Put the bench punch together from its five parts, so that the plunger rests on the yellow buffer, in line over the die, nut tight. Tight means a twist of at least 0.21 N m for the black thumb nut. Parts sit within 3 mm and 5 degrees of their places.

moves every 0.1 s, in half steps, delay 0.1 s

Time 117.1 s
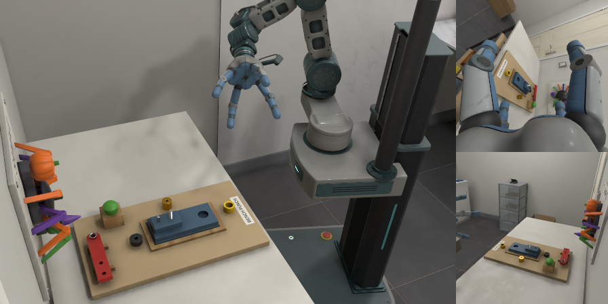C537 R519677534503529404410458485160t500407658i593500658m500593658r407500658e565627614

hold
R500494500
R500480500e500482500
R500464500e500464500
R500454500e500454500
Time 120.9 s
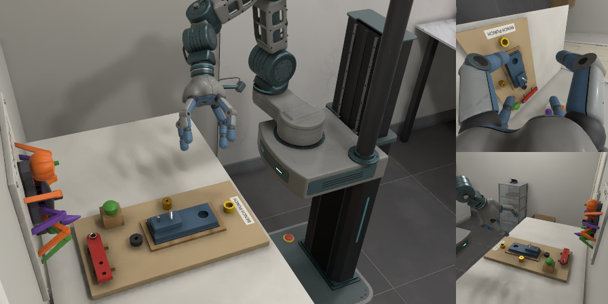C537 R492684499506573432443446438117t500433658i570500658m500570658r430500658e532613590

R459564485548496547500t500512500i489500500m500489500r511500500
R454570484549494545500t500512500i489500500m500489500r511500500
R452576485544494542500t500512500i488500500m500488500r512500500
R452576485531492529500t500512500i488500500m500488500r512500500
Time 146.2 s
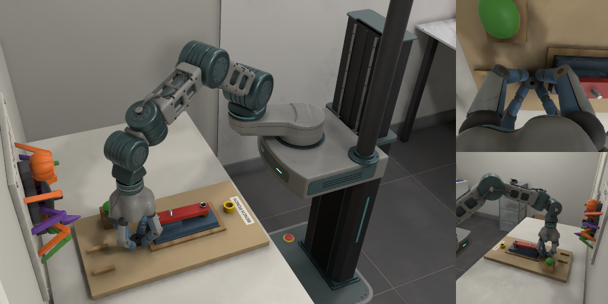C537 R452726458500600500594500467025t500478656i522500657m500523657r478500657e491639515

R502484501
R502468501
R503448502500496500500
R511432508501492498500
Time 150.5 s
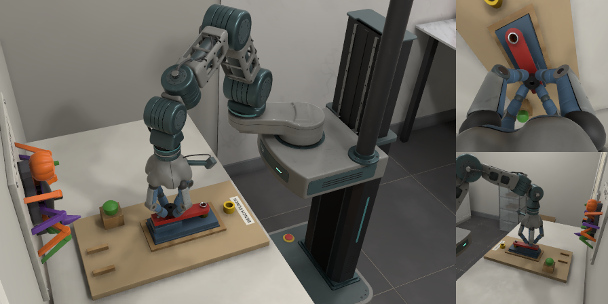C537 R472712470501600499423500436025t500478657i522500657m500523657r478500657e504622531

R501500498501620498500
R501500498500620500500
R501502498502622501500
R501500498502622501500
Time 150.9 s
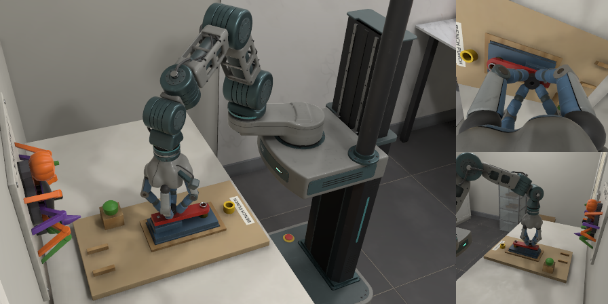C537 R472712470501600499402501519025t500478657i522500657m500523657r478500657e504621529

R501500498500620500500
R500500497500620500500e501502498
R500500497500620500500
R500500497500620500500
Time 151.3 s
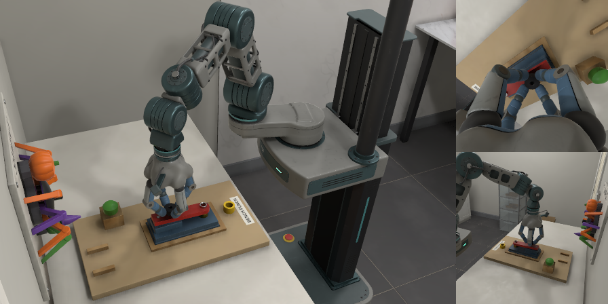C537 R472712470500600500453500588025t500478657i522500657m500523657r478500657e505620528

R500502497500614500500
R500500497500572500500
R500500497500526500500
hold
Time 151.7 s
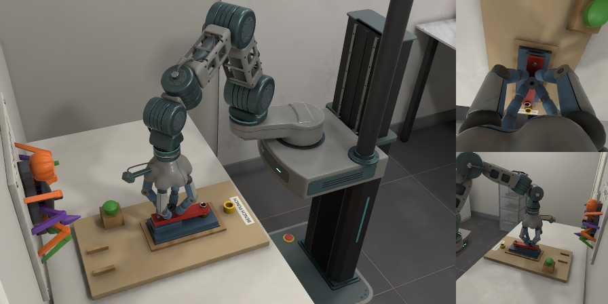C537 R472712470500600500525500597025t500478657i522500657m500523657r478500657e506619527

hold
R500500497499496502500t500508497i485500493m499486493r514500494
R500500497499484502500t500503499i495500498m500495498r505500498
R500500497500444500500t500499500i501500500m500501500r499500500
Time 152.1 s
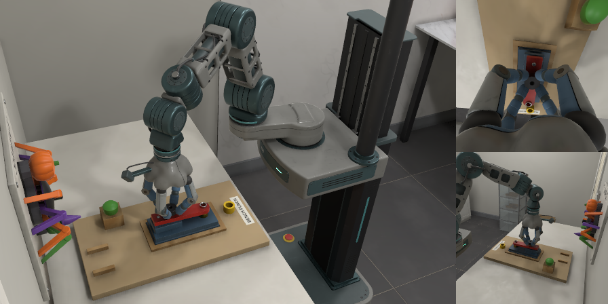C537 R472712470500600500525500597026t500478657i522500657m500523657r477500657e506619527

R500500497500402500500t500497500i503500500m500503500r497500500
R501502498500382500500t500496500i503500500m500503500r496500500
R500500500500378500500
R499500502500378500500r499500500
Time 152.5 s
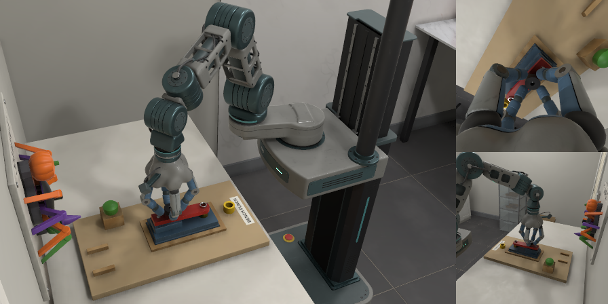C537 R472712470500600500457500590033t500475657i525500657m500527657r474500657e506620528

R499500502500378500500t500499500i502500500
R499500502500380500500t500499500r499500500e493508507
R500500500500380500500t500499500i502500500m500501500
R500500500500380500500t500499500
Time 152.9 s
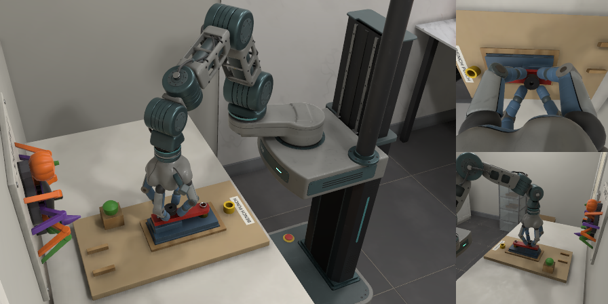C537 R472712470500600500403500524035t500473657i527500657m500527657r473500657e505621529

R501498498500378500500
R500498500501378498500
R499500502501380498500t500499500r499500500
R500502500500380500500
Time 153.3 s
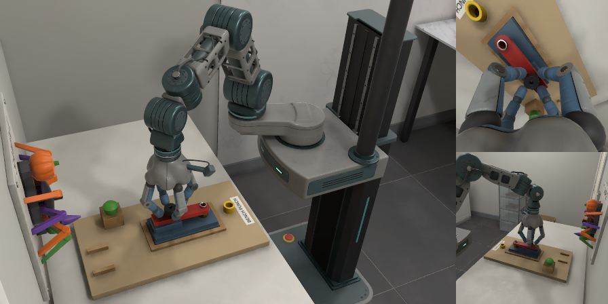C537 R472712470500600500420500439037t500472657i528500657m500528657r472500657e504622529

R502500501500378500500
R502498501500378500500
R500500500500380500500e496510505
R500500500500380500500
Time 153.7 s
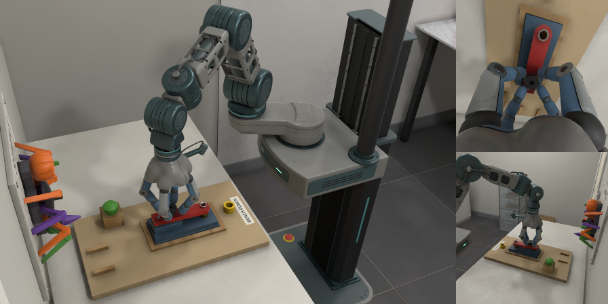C537 R472712470500600500497500400038t500471657i528500657m500528657r471500657e504622530

R499500502500380500500
R500500500500380500500
R501500498500378500500
R500498500500378500500
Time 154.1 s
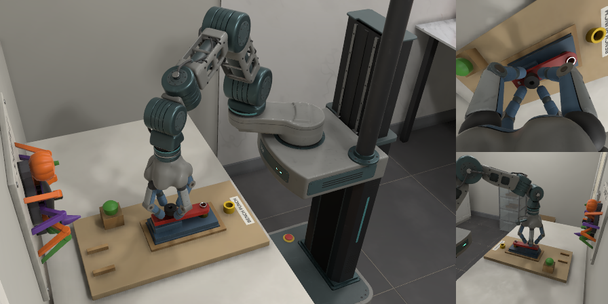C537 R472712470500600500575500434038t500471657i528500657m500528657r471500657e503624531

R499498502500380500500
R502500501500380500500
R502500501500380500500
R500500500500378500500
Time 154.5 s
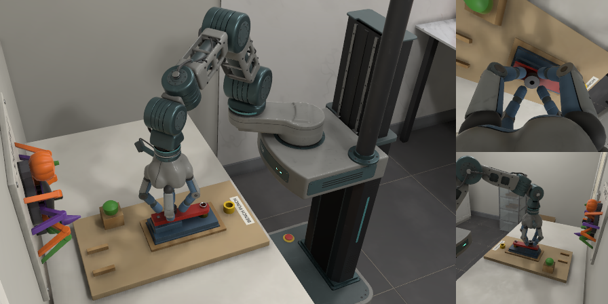C537 R472712470500600500599500517038t500471657i528500657m500528657r471500657e503624531

R500500500500386500500e499508504
R500500500500428500500
hold
hold
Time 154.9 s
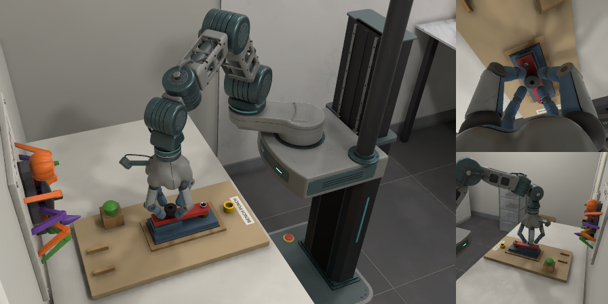C537 R472712470500600500568500573038t500471657i528500657m500528657r471500657e503625531

hold
R500500500500504500500t500504500i495500500m500496500r504500500
R500500500500508500500
R498500499500516500500t500504500i495500500m500496500r504500500
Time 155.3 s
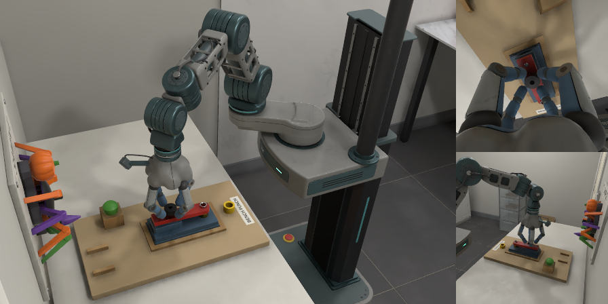C537 R472712470500600501569500572034t500473657i526500657m500526657r473500657e503625531

R500500500499530502500t500504500i501500500m500496500r504500500
R500500500499566502500t500504500m500501500r504500500
R500500500500600500500t500499500i498500499m500499500r501500500
R500500500500616500500t500504498i490500497m500492497r506500497
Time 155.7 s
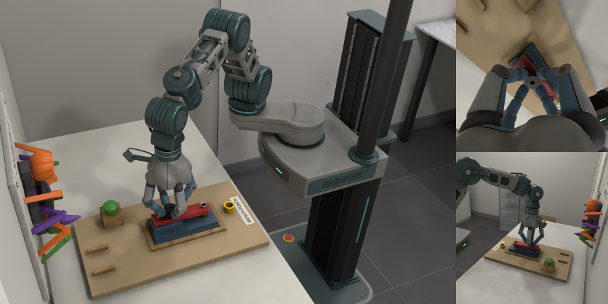C537 R472712470499600500590501543029t500477658i526500658m500525657r477500657e504625531

R500500500500618500500t500509495i483500493m500484493r513500493
R500500500500620500500t500513494i480500491m500480491r518500491
R500500500500620500500
R500498500500620500500t500511495m500482491e500500503
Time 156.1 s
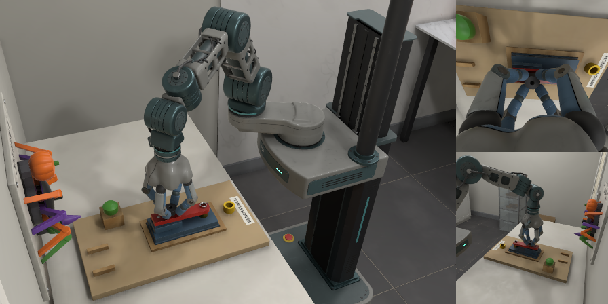C537 R472712470500600500591500459026t500478656i523500657m500522657r478500656e504624531

R500498500500620500500i481500491
R500498500500618500500
R500498500500618500500
R500498500500620500500
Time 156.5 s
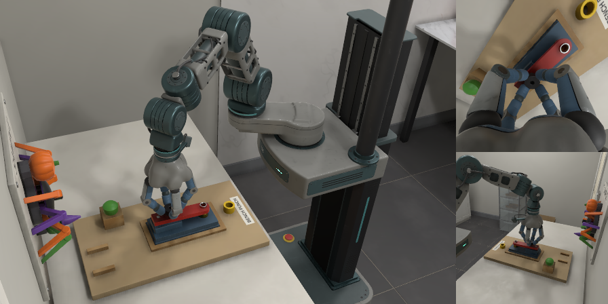C537 R472712470500600500527500404026t500478656i523500657m500522657r478500656e504623530

R501498498502620501500
R501498498502620501500
R501498498500620500500e500500503
R501498498499620502500
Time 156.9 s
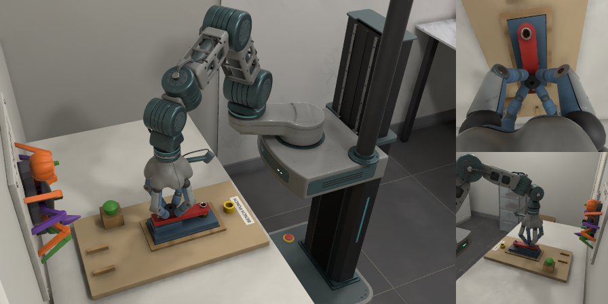C537 R472712470500600501443501418026t500478656i523500657m500522657r478500657e504622529

R501498498499618502500
R501498498500618500500
R501498498500620500500
R501498498500620500500
